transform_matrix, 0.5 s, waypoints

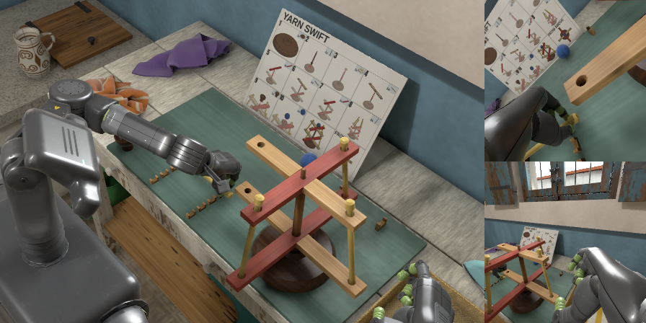R 385 -387 324, 13 70 -71, 94 14 31, 33, tips 15 13 110, 15 80 110, 7 43 74, -10 40 66, -21 39 60. L 502 129 45, 0 9 -100, -100 2 0, 0, tips 15 -36 125, 16 -57 126, 6 -44 65, -9 -41 57, -21 -40 52. Base. Camera -108 -576 1119, 48 50 -72, 73 -69 0
right matrix: -0.314 0.940 0.130 0.385 0.705 0.140 0.695 -0.387 0.636 0.310 -0.707 0.324; gripper: 0.033; thumb: 0.015 0.013 0.110; index: 0.015 0.080 0.110; middle: 0.007 0.043 0.074; ring: -0.010 0.040 0.066; little: -0.021 0.039 0.060
left matrix: -0.020 -1.000 0.004 0.502 -0.996 0.021 0.086 0.129 -0.086 -0.002 -0.996 0.045; gripper: 0.000; thumb: 0.015 -0.036 0.125; index: 0.016 -0.057 0.126; middle: 0.006 -0.044 0.065; ring: -0.009 -0.041 0.057; little: -0.021 -0.040 0.052
base: 0.000 0.000 0.000

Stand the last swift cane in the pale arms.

right matrix: -0.314 0.941 0.129 0.384 0.705 0.140 0.695 -0.387 0.636 0.310 -0.707 0.325; index: 0.016 0.081 0.111; middle: 0.007 0.044 0.073
left matrix: -0.029 -0.999 -0.019 0.502 -0.963 0.033 -0.267 0.142 0.268 0.011 -0.963 0.141; thumb: 0.017 -0.050 0.120; index: 0.018 -0.042 0.120; middle: 0.007 -0.045 0.063; ring: -0.010 -0.043 0.056; little: -0.021 -0.041 0.051
